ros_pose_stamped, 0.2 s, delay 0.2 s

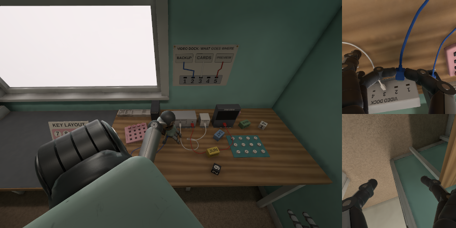R 464 -224 900, 35 -8 -93, 74 64 22, 85, tips 0 -52 145, 23 102 129, 0 50 147, -23 102 129. L 433 484 841, 16 20 -97, -54 83 8, 13, tips 0 18 129, 23 -77 146, 0 -12 131, -23 -77 146. Base. Head 50 44. Camera 104 64 1554, 46 55 -70, 77 -64 0
right_pose: {position: {x: 0.4638, y: -0.2242, z: 0.9001}, orientation: {x: 0.424, y: 0.887, z: 0.039, w: 0.177}}
right_gripper: {position: 0.0847}
right_thumb: {thumb_x: 0.0000, thumb_y: -0.0524, thumb_z: 0.1451}
right_index: {index_x: 0.0230, index_y: 0.1021, index_z: 0.1290}
right_middle: {middle_x: 0.0000, middle_y: 0.0500, middle_z: 0.1465}
right_ring: {ring_x: -0.0230, ring_y: 0.1024, ring_z: 0.1289}
left_pose: {position: {x: 0.4328, y: 0.4835, z: 0.8410}, orientation: {x: -0.278, y: 0.952, z: 0.075, w: 0.105}}
left_gripper: {position: 0.0125}
left_thumb: {thumb_x: 0.0000, thumb_y: 0.0180, thumb_z: 0.1286}
left_index: {index_x: 0.0230, index_y: -0.0772, index_z: 0.1456}
left_middle: {middle_x: 0.0000, middle_y: -0.0122, middle_z: 0.1309}
left_ring: {ring_x: -0.0230, ring_y: -0.0768, ring_z: 0.1457}
base: {forward: 0.0000, left: 0.0000, turn_left: 0.000}
head: {pan: 0.873, tilt: 0.768}

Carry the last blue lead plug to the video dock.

right_pose: {position: {x: 0.4658, y: -0.2245, z: 0.8991}, orientation: {x: 0.424, y: 0.887, z: 0.039, w: 0.177}}
right_gripper: {position: 0.0850}
right_thumb: {thumb_x: 0.0000, thumb_y: -0.0520, thumb_z: 0.1452}
right_index: {index_x: 0.0230, index_y: 0.1017, index_z: 0.1298}
right_middle: {middle_x: 0.0000, middle_y: 0.0493, middle_z: 0.1467}
right_ring: {ring_x: -0.0230, ring_y: 0.1017, ring_z: 0.1296}
left_pose: {position: {x: 0.4576, y: 0.4918, z: 0.8376}, orientation: {x: -0.311, y: 0.942, z: 0.055, w: 0.111}}
left_gripper: {position: 0.0004}
left_thumb: {thumb_x: 0.0000, thumb_y: 0.0107, thumb_z: 0.1245}
left_index: {index_x: 0.0230, index_y: -0.0771, index_z: 0.1457}
left_middle: {middle_x: 0.0000, middle_y: -0.0002, middle_z: 0.1246}
base: {forward: 0.0002, left: 0.0000, turn_left: 0.000}
